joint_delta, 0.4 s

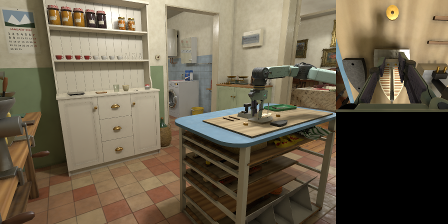R joints 32 103 -92 88 -77 89 -4, 773 125 846, 0 0 -100, 86 -50 0, 29. Torso joints 595. Base. Camera 698 1400 1129, 47 -86 -22, -88 -48 -3

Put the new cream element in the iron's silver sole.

R501485486507485483504491 B500500500
